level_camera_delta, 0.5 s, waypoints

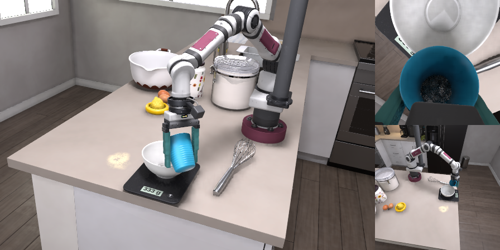R 22 509 819, 7 98 -17, 90 1 43, 68. Camera 625, 3 44 90, 100 -8 0

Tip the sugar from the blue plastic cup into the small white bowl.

R501494498462500482490
